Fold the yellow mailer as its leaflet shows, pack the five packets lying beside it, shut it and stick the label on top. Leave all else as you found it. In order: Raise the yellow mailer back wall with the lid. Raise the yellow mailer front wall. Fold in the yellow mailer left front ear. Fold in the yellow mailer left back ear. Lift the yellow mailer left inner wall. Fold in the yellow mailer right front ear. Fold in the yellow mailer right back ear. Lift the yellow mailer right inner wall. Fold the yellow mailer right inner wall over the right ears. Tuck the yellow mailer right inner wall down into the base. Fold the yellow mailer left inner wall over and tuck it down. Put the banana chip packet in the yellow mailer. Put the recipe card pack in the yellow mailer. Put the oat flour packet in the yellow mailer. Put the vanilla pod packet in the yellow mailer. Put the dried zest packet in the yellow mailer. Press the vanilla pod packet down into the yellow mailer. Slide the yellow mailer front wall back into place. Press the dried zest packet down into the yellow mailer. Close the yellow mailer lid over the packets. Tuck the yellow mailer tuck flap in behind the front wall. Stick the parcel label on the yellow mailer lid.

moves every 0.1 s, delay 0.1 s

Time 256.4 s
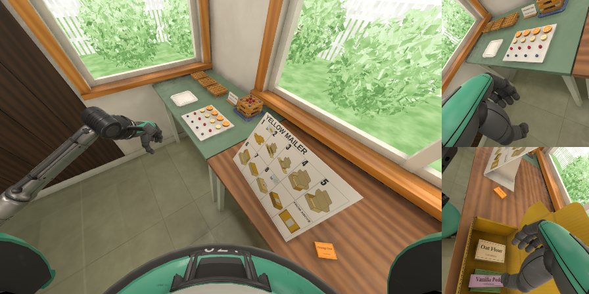C550 R622610180501600500493500600052t515513625i521580625m504581625r488581621l473583609e548572170 L435605344500600501484501401042t515482624i521425625m504425626r488425621l472422610e383576252 E500548

hold
R501500500
hold
B499499498
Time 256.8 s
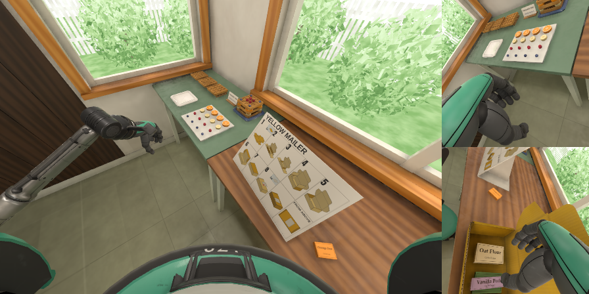C550 R621609181500600500497500600052t515513625i521580625m504581625r488581621l473583609e546574171 L435605344500600501484501401042t515482624i521425625m504425626r488425621l472422610e383576252 E500548

B496497493
B492494487
B489491481
B485488475
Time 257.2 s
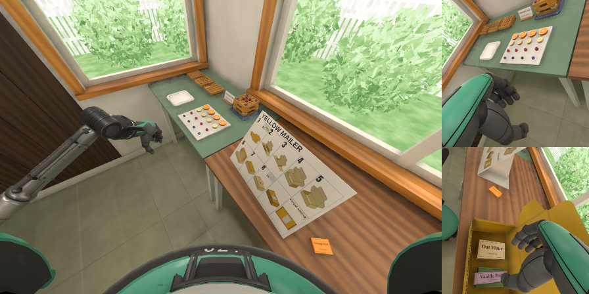C550 R621608181500600500497500600052t515513625i521580625m504581625r488581621l473583609e546574171 L435605344500600500484501401042t515482624i521425625m504425626r488425621l472422610e383576251 E500548

B481485468
B477482462
B474480457
B471478452
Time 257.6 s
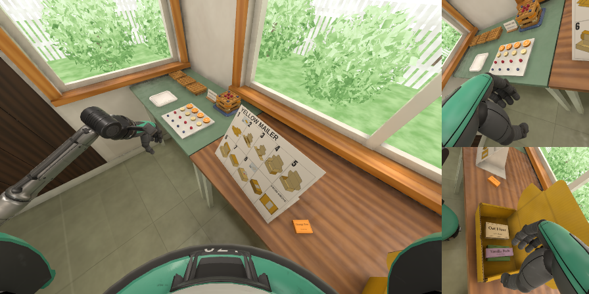C550 R621608181500600500497500600052t515513625i521580625m504581625r488581621l473583609e546574173 L435605344500600500484501401042t515482624i521425625m504425626r488425621l472422610e382576251 E500548

B468476448
B466474444
B464473440
B462471437
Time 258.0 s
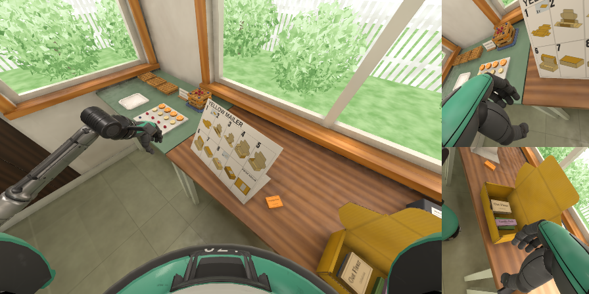C550 R621609181500600500497500600052t515513625i521580625m504581625r488581621l473583609e546574174 L435605344500600501484501401042t515482624i521425625m504425626r488425621l472422610e381576251 E500548

B460470435
B459470434
B459470433
B459470432
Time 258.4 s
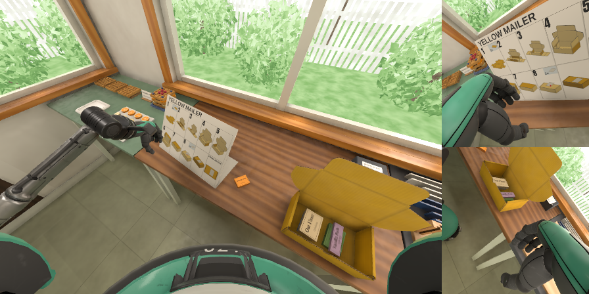C550 R621609181500600500497500600052t515513625i521580625m504581625r488581621l473583609e545574174 L434605344500600501484501401042t515482624i521425625m504425626r488425621l472422610e380576251 E500548

B459470433
B460470434
B461471435
B462472438
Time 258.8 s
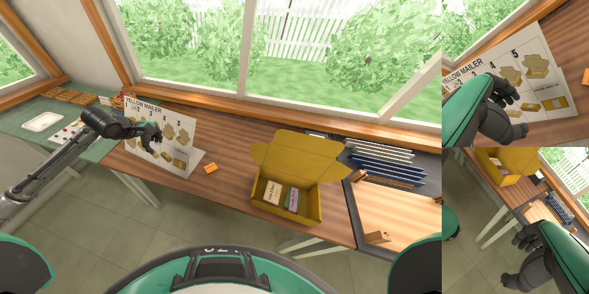C550 R621609181500600500497500600052t515513625i521580625m504581625r488581621l473583609e545574174 L434605344500600501484501401042t515482624i521424625m504425626r488425621l472422610e380576251 E500548

B464473441
B466474444
B469476448
B472478453
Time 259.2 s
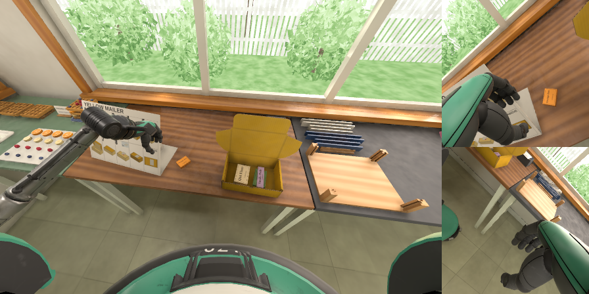C550 R621609181500600500497500600052t515513625i521580625m504581625r488581621l473583609e545574174 L434605344500600501484501401042t515482624i521425625m504425626r488425621l472422610e381576251 E500548

B474480458
B478483463
B482486469
B485488475
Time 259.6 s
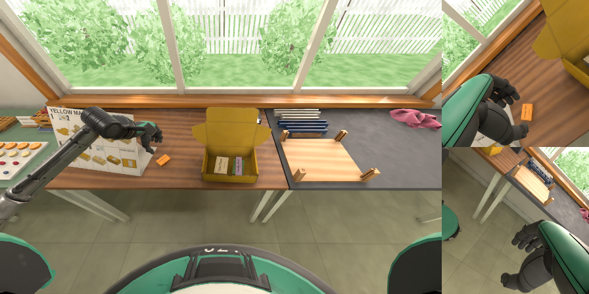C549 R621609181500600500497500600052t515513625i521580625m504581625r488581621l473583609e545574173 L434605344500600501484501401042t515482624i521425625m504425626r488425621l472422610e381576252 E500548

B489491481
B493494488
hold
hold
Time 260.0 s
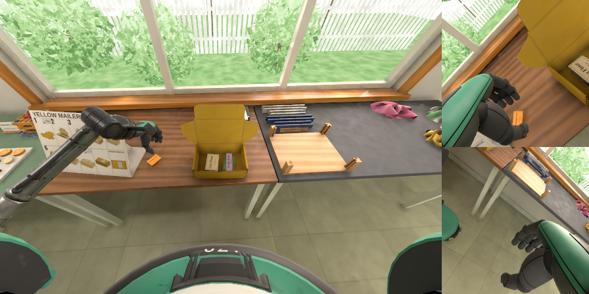C549 R621609181500600500497500600052t515513625i521580625m504581625r488581621l473583609e546574172 L434605344500600501484501401042t515482624i521425625m504425626r488425621l472422610e382576252 E500548

R499499501
hold
hold
hold
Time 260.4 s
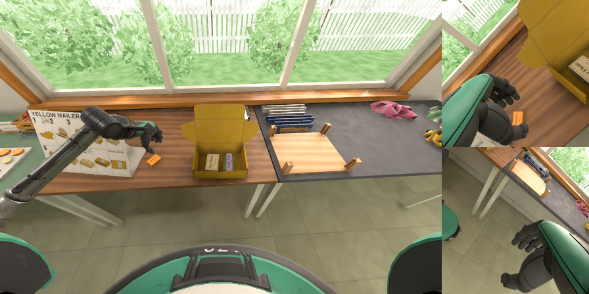C550 R621608181500600500497500600052t515513625i521580625m504581625r488581621l473583609e546574171 L435605344500600501484501401042t515482624i521425625m504425626r488425621l472422610e383576251 E500548

R500501500 L500501500
R500505500e499502499 L500506500e500507500
R500512500e499507498 L500514500e501515501
R499519500e499513499 L500521500e500522501
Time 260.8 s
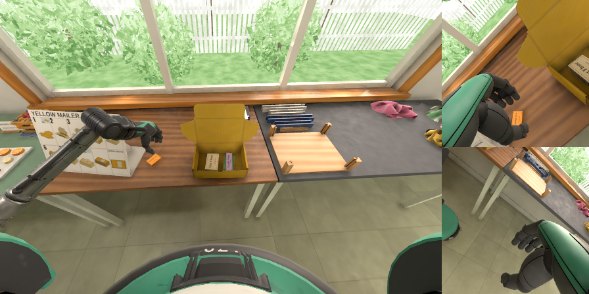C550 R621609180500600500497500600052t515513625i521580625m504581625r488581621l473583609e546573171 L435605343500600501484501401042t515482624i521425625m504425626r488425621l472422610e383575251 E500548

R500523501e498517500 L500524500e500524501
R500526501e499519501 L500527500e500525500
R500523500e499518501 L500524501e500523501
R500519499499500500500e500516501 L500520501e499521502
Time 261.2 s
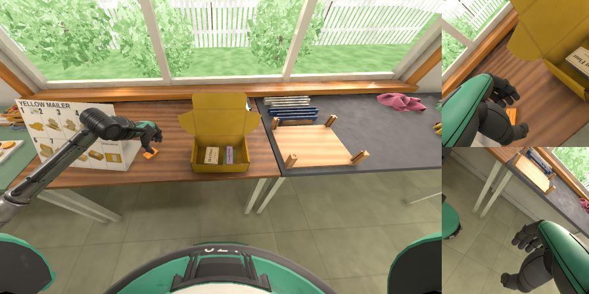C551 R621609178500600500497500600052t515513625i521580625m504581625r488581621l473583609e545569168 L434607341500600500484501401042t515482624i521425625m504425626r488425621l472422610e383575249 E500548

R500519500e500517502 L500519500499500500500e499521502
R500520500e500517502 L500520500e499521502
R500520500e500516502 L500519500500500500500e499521501
R500520500e500516502 L500519500e498521500
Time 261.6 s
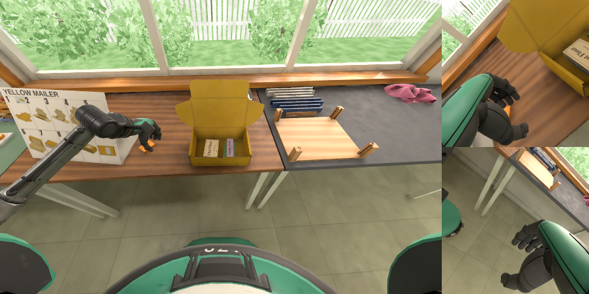C553 R621608175500600499497501600052t515513625i521580625m504581625r488581621l473583609e545567166 L434606338500600500484500401042t515482624i521425625m504425626r488425621l472422610e383575247 E500548

R500520500e500517503 L500520500e498521501
R500518500e500516503 L500516500e498521502
R500512500501500500500e500513502 L500509500e498517502
R500505500e500506501 L500502500501500500500e499508501
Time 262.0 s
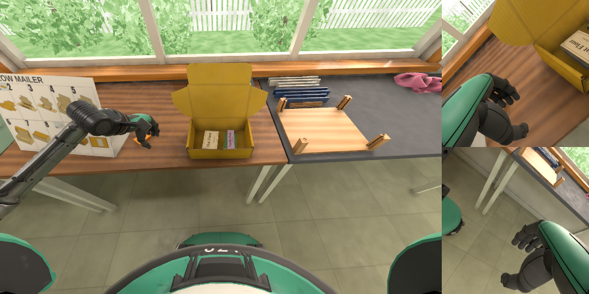C555 R621606172500600499497501600052t515513625i521580625m504581625r488581621l473583609e545564163 L434603334500600500484500401042t515482624i521425625m504425626r488425621l472422610e382574243 E500548

hold
hold
hold
hold
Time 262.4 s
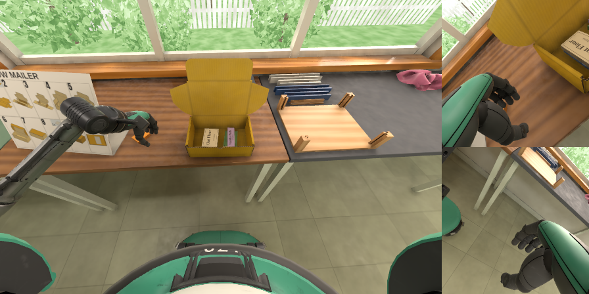C555 R621606171500600500497500600052t515513625i521580625m504581625r488581621l473583609e545564163 L434601334500600501484501401042t515482624i521425625m504425626r488425621l472422610e381574243 E500548

R497510525500500506500e503514507 L488505512499485500500t500503500i500497500m500496500r500496500l500496500
R494520549500500511500e505521511 L475507523499469500500t500509500i500491500m500491500r500491500l501492500
R492522559502501513500e505518510 L472507527499463500500t500513500i500487500m500487500r500487500l501490500
R489519559504501513500e505516510 L471507527500463501500
